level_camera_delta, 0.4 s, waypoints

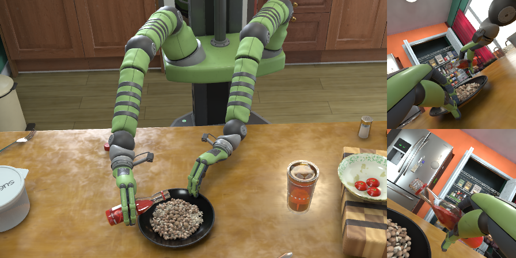R -212 1070 928, 8 73 -68, 7 -68 -73, 23, tips 15 23 148, 23 64 142, 6 57 143. L -32 1111 1070, -37 69 -62, 35 72 60, 8, tips 15 -26 147, 23 -49 144, 6 -50 144. Camera 1139, -2 63 78, 100 3 0

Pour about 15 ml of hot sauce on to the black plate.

R499500499499500501484t503531497i498483495m499487494 L501500501500500500492t500497500i499502499m500502499
